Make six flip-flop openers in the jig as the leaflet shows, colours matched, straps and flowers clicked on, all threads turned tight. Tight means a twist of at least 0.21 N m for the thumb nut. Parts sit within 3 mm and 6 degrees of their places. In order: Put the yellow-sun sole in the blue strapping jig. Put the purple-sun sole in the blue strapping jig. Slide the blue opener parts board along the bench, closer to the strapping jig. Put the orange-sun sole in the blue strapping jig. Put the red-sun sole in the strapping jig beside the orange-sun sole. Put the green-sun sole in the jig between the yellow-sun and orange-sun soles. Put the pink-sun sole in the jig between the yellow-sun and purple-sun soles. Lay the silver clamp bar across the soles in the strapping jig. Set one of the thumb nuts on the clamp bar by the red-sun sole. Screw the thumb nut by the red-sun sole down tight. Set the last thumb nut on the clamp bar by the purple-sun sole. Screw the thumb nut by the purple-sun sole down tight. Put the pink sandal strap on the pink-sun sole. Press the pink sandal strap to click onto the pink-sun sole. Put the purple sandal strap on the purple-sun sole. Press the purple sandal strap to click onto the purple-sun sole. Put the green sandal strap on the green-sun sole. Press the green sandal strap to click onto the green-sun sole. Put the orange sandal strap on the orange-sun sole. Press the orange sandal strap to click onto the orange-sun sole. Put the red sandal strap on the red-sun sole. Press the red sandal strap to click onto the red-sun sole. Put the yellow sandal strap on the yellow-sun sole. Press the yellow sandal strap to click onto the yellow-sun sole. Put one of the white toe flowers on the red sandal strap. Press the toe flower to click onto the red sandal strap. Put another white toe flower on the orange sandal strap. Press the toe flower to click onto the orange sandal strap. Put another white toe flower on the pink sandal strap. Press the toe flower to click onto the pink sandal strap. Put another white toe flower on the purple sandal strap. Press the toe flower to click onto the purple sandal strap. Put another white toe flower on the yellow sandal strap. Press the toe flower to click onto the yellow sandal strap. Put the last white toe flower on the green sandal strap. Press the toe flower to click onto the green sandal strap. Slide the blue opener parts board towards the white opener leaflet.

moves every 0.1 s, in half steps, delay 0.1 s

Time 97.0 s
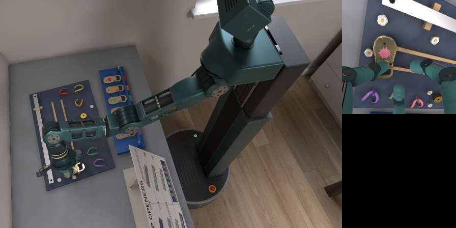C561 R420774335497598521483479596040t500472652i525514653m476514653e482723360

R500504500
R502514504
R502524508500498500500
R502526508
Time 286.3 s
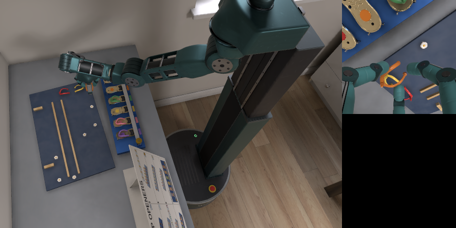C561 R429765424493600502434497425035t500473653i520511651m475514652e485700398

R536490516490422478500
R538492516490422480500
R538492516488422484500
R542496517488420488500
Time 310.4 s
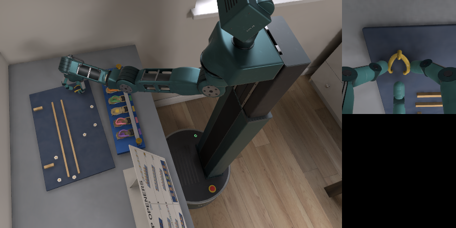C561 R407781433482598493483490402035t500472653i524514653m481511651e479720404

hold
R500496500e500494500
R500486500e500486500
R500474500e500474500
R500464500e500464500
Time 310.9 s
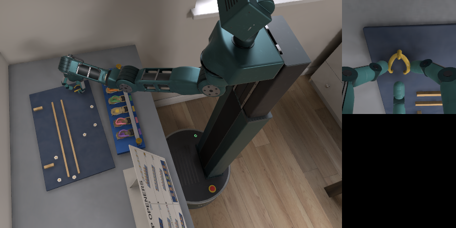C561 R407779433482598493483490402035t500472653i524514653m481511651e479718404

R500456500e500460500
R500448500e502462500
R500452500e502462500
R502460500e500462500
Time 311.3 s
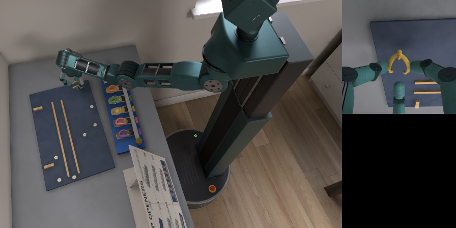C561 R407770433482598493483490402035t500472653i524514653m481511651e479711404

R502460500e500460500
R500458500e500458500
R500460500e500458500
R500458498e500458500
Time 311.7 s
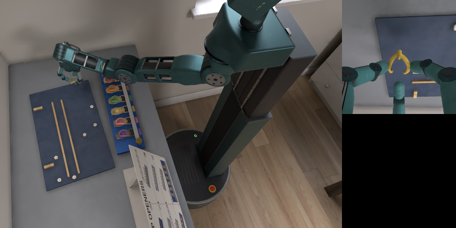C561 R407761434482598493483490402035t500472653i524514653m481511651e479702404

R500460498e500458500
R500458500e500458500
R500458500e500458500
R500458500e500460500
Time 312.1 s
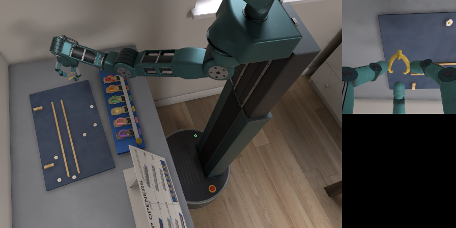C561 R407753433482598493483490402035t500472653i524514653m481511651e479693404

R500462500e500460500
R500462500e500460500
R500458500e500460500
R500460500e500462500
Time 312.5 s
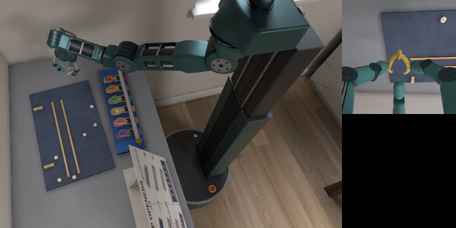C561 R407744433482598493483490402035t500472653i524514653m481511651e479685404

R502466500e500464500
R500462500e500462500
R500462500e500462500
R500462500e500460500
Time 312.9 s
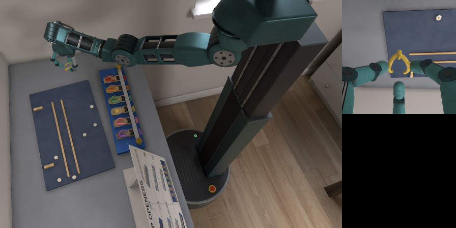C561 R407736433482598493483490402035t500472653i524514653m481511651e479677404

R500462500e500460500
R500462500e500462500
R500466500i495496498e500464500
R500474500e500464500
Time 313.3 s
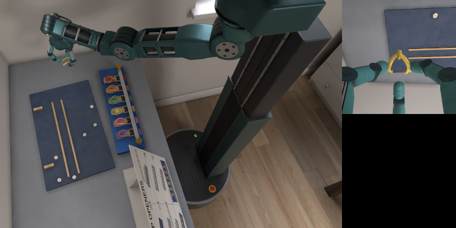C561 R407728433482598493483490402035t500472653i524514653m481511651e479668404

R500484500e500472500
Re502486500
hold
hold
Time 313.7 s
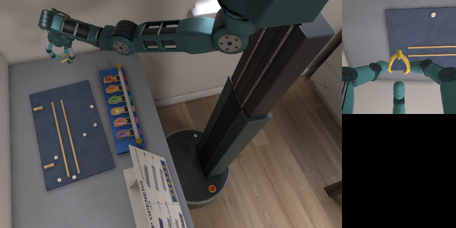C561 R407724433482598493483490402035t500472653i524514653m481511651e479663404

Ri496496498
Ri496496498
R502502498498506500500i496496498
R508510494492520502500i496496498
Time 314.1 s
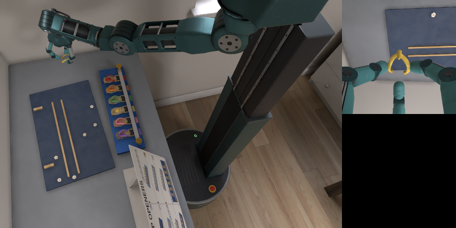C561 R407724433482598493483490402035t500472653i524514653m481511651e479663404

R514522492486538506500i496496498
R522532488480556508500i496496498
R526536486476568506500i496496498
R526538484476574504500i496496499
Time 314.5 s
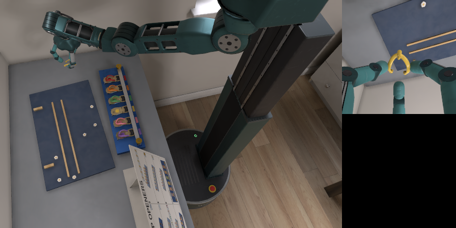C561 R410730431475596489454478414035t500472653i524514652m481511651e480665405

R526538482478576502500i496496499
R528538482482578500500i496496499
R528538482484578498500i496496498
R528538482484578498500i496496498
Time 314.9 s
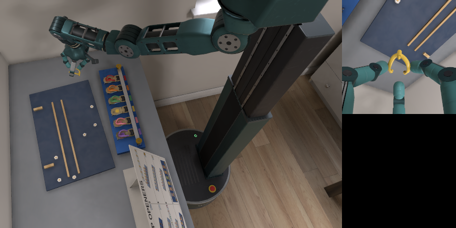C561 R416738428468594492417468455035t500472653i524514653m481511651e482669406

R530538482486578496500i496495498
R530536482486578492500i496496498
R530534480488578490500i496496498
R530534480490580490500i496496499
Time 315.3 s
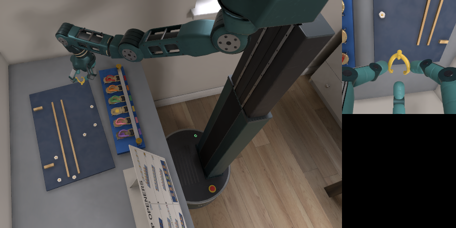C561 R422746424469595501405469511035t500472653i524514652m481511651e485673406

R534534480490578488500i496496499
R538532478490578486500i496496499
R540530478490578484500i496495498
R546530477490578482500i496495498
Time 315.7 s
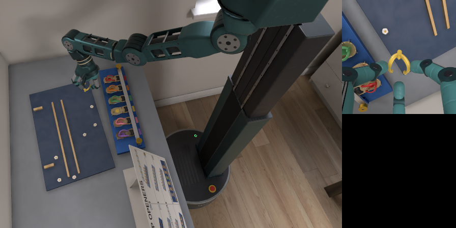C561 R430753420481598509425480562035t500472653i524514653m481511651e488678406

R552528475490578482500i496495498
R562528469492576480500i496496498
R574528463494574478500i496496498
R586528459496568480500i496496498
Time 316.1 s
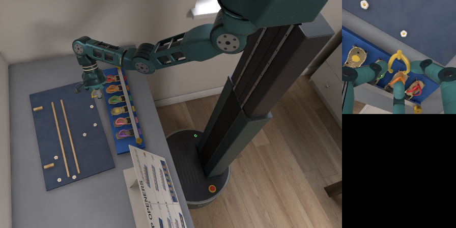C561 R442759414501600509468492594034t500472653i524514653m481511651e496688405

R593530457498560482500i496496499
R592532459500546486500i496496499
R576538465500532488500i496496499
R544546481500516494500i496496498
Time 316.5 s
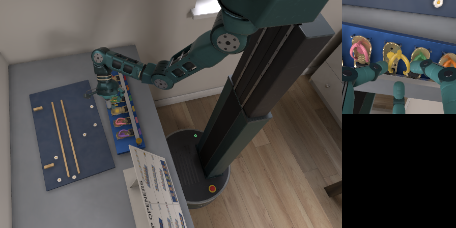C561 R461765405515599505506494600035t500472653i524514653m481511651e513703399

R514544494i496496498
R500528500i496496498
Ri496496498
R500500500500500500500i496496499
